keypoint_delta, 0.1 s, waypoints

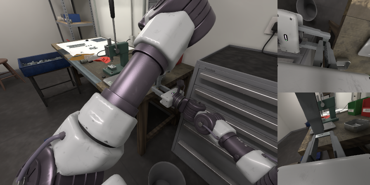R 88 349 540, -60 0 80, 80 0 60, 36. L 93 332 526, 0 100 0, -60 0 80, 7. Camera 441, 0 58 81, 100 0 0

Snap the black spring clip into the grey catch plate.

R501500501526501519472501478 L500512500505499496497499507
